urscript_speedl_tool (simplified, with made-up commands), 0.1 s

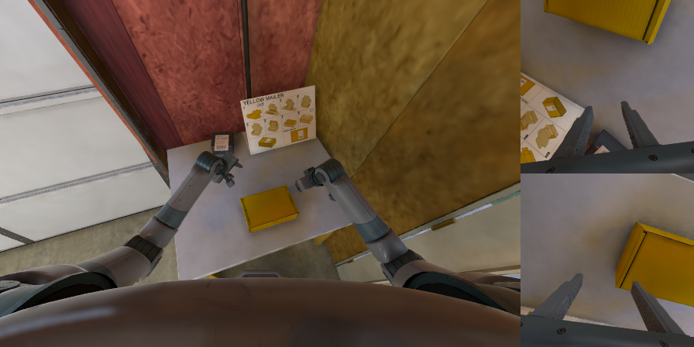R 179 760 419, -17 93 32, -89 -1 -45, 90. L -117 763 503, 23 86 46, -65 48 -59, 52. Base. Head 0 57. Camera 893, 0 84 54, 100 0 0

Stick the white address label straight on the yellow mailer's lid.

right: speedl(in_tool([-0.027, -0.077, 0.007, 0.14, 0.15, 0.32]), a=5)
right: rq_move(76)
left: speedl(in_tool([-0.115, -0.012, 0.025, 0.41, -0.12, -0.50]), a=5)
left: rq_move(152)
set_base([0.000, 0.000, 0.00])
set_head([0.00, 0.00])
